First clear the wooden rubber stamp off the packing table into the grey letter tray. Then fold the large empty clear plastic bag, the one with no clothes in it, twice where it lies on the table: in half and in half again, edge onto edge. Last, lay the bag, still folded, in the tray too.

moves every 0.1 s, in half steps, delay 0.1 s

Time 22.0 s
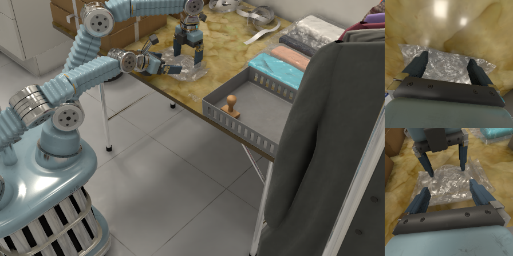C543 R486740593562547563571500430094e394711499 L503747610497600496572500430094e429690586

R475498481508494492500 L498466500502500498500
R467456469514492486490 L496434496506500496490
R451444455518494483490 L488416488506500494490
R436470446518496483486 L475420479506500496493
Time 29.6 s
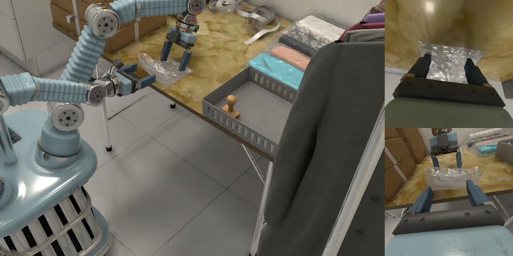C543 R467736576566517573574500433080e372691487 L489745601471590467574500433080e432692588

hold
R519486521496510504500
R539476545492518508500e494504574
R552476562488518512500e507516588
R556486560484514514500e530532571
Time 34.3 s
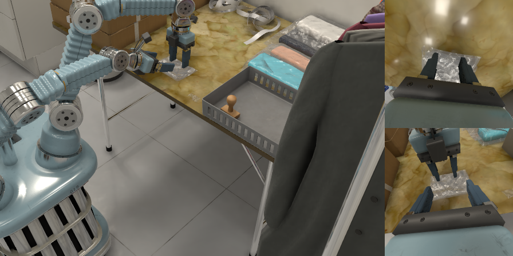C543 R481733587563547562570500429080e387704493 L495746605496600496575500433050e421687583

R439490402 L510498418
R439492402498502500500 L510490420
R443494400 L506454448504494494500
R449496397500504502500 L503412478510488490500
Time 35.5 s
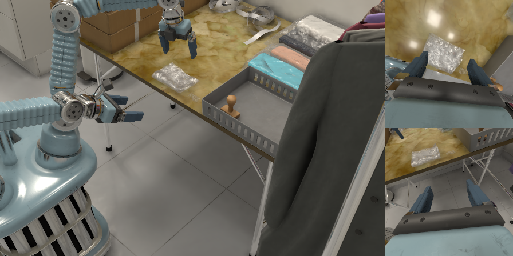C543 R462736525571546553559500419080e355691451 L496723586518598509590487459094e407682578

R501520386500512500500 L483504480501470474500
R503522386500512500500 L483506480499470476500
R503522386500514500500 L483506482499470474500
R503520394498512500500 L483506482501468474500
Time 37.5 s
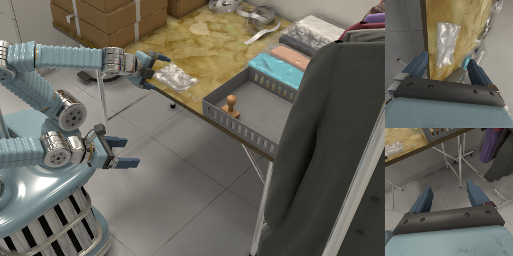C543 R463743488578547541547500412080e345699434 L480731569556558559542419541094e368693525

L498498502
hold
hold
hold
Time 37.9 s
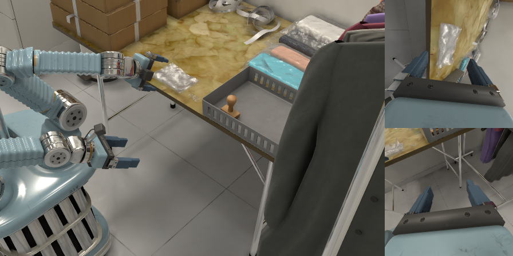C543 R463743488578547541547500412080e345699434 L479732569555557561539418542094e368694522

hold
R500496502 L500498502
hold
hold
L498498502
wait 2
L508538514
L517576526
L521594529
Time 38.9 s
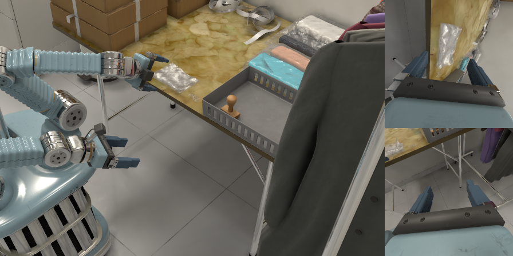C543 R463743488578547541547500412080e345699434 L480734569555557561539418542094e369694522

L515582522
L510572516
L506562510
L494536496
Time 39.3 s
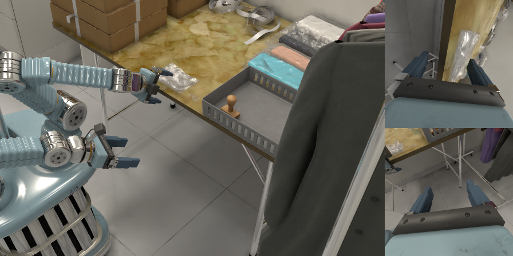C543 R463743488578547541547500412080e345699434 L483751574555557561539418542094e378695516

L481514483
L473502473
L473500473
L475492475
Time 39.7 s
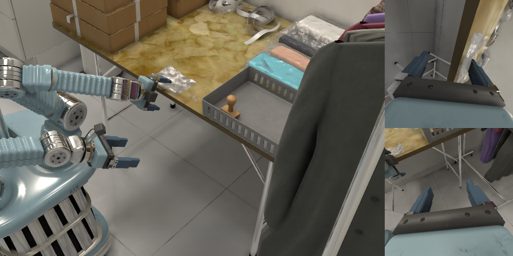C543 R463743488578547541547500412080e345699434 L481756571555557561539418542094e376697513

L479484481498498500480e470508505
L492476492e484502506
L502474504498500500464e498494508
L508476512e506488512
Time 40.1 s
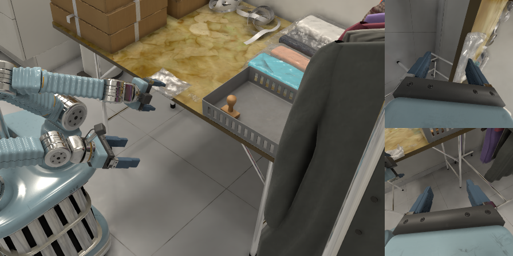C543 R463743488578547541547500412080e345699434 L477753567555557561538418542075e370699513

L506474512500500500470e504490512
L502464506e496492516
L498458500e489494518
L498466498e490496514
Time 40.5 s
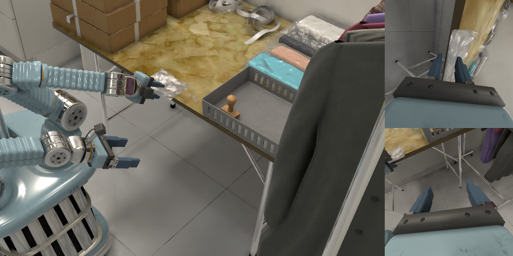C543 R463743488578547541547500412080e345699434 L479748569555557561538418542031e370697516

L498484500e498498504
Le502500500
L498498502500500500470
hold
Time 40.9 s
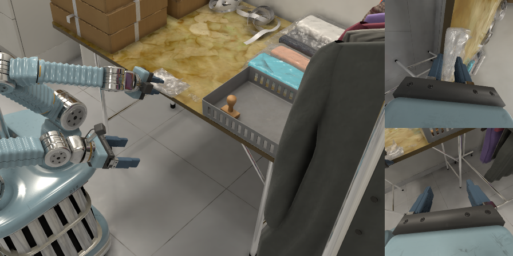C543 R463743488578547541547500412080e345699434 L479744569555557561538418542031e369696518

hold
L500496500
L500498500
hold
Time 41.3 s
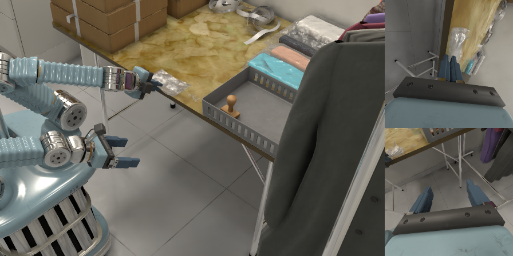C543 R463743488578547541547500412080e345699434 L479744569555557561538418542006e369696518

hold
hold
L500496502498502502500
L510468498498510502500
L520438495498520502500
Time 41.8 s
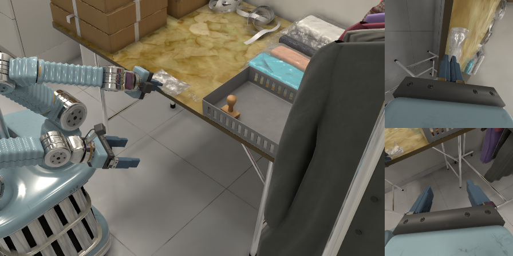C543 R463743488578547541547500412080e345699434 L479743569556557560539418542005e369696518

L526418493500526500500
L528414493500528498500
L528412491502528498500
L526416493500526500500
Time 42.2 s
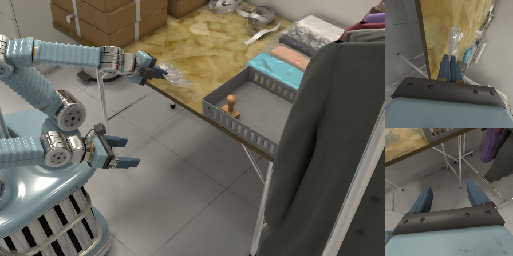C543 R463743488578547541547500412080e345699434 L485726567566558548547418534005e366690535

L516444496500516500500
hold
L500494500
hold
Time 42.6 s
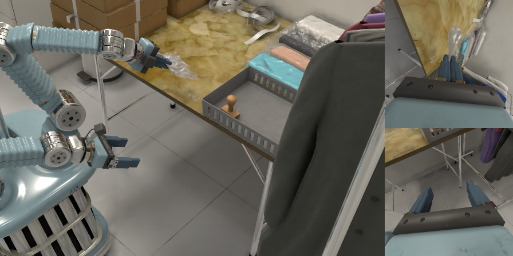C543 R463743488578547541547500412080e345699434 L487719566569558543549418531005e366688541

hold
hold
L534490499500516500500
L568482498502532498500
L590478499500542498500
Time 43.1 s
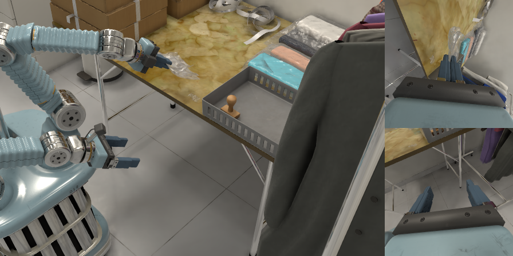C543 R463743488578547541547500412080e345699434 L488719566571558541550418529005e367687543

L588476497500542498500
L588474497500542498500
L586474497500542498500
L586476495500542498500
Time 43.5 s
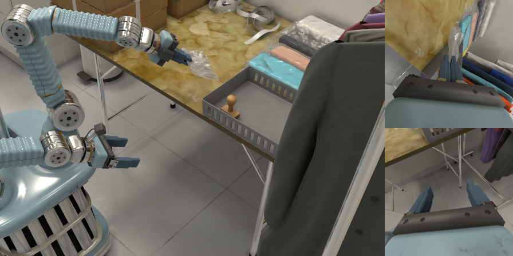C543 R463743488578547541547500412080e345699434 L506715565579558520556418514005e380682561

L584476493500542496500
L582482490500542496500
L580486486500542498500
L583492475500540498500
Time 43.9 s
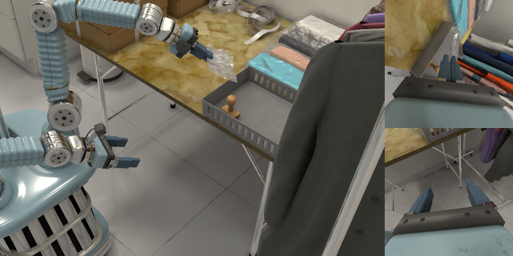C543 R463743488578547541547500412080e345699434 L525711564582557494557418497005e400682580

L585496467500540496500
L591506455500538496500
L594514445500538496500
L592522433500536496500
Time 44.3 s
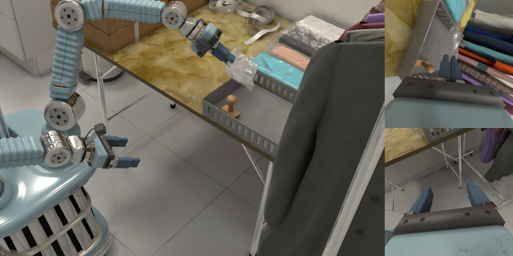C543 R463743488578547541547500412080e345699434 L540711558579556475554417484005e415685583

L588526429500536494500
L584530427498536494500
L582536430498534496500
L568546440498526496500
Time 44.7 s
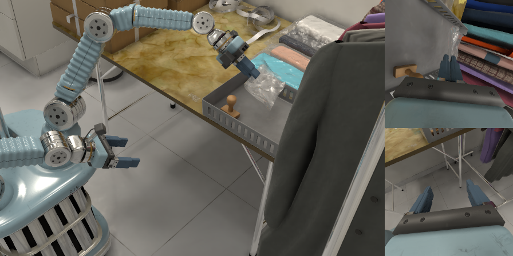C543 R463743488578547541547500412080e345699434 L559717544571555456546416471005e437692577

L553558454498520498500
L533566471
L520568485
L506552492
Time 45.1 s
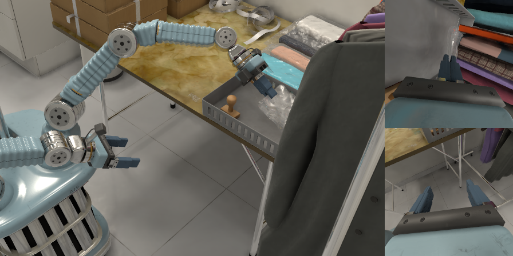C543 R463743488578547541547500412080e345699434 L571730534565553445541415466005e453702573

L500528498500500500522
L500508498
L502502498500500500540
L504500496500500500531
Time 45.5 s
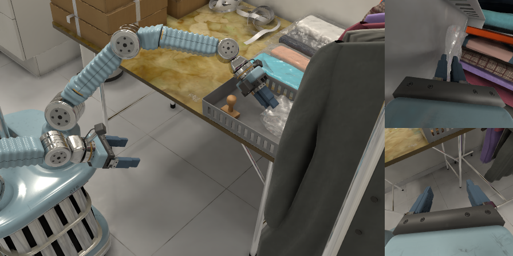C543 R463743488578547541547500412080e345699434 L572736533565553445541415466021e454703574

L504500494
hold
hold
hold
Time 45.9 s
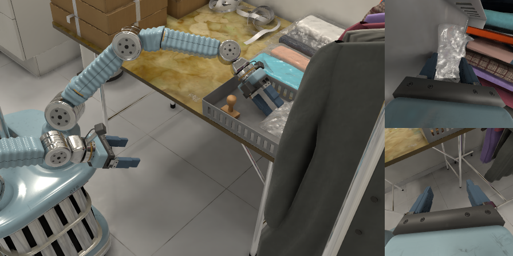C543 R463743488578547541547500412080e345699434 L573737532564553445541415466052e455704573

hold
hold
hold
L496494500
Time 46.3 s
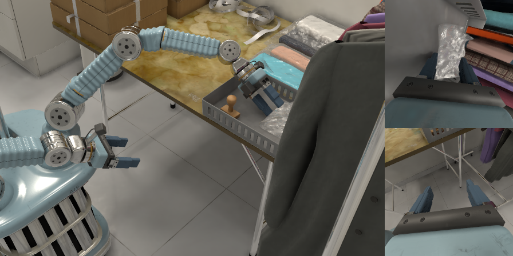C543 R463743488578547541547500412080e345699434 L573737532564553445541415466052e455704573

hold
hold
hold
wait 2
L486496508510500510500
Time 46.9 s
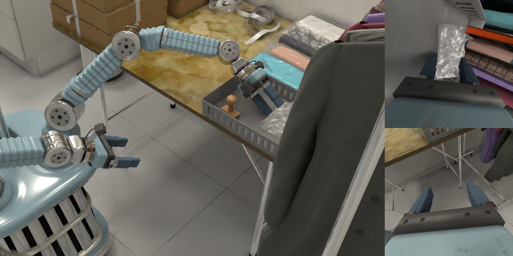C543 R463743488578547541547500412080e345699434 L573737532564553445541415466052e455703573

L475496519519500519500
L467490525523500525500
L465484529521500525500
L459458533515500518500
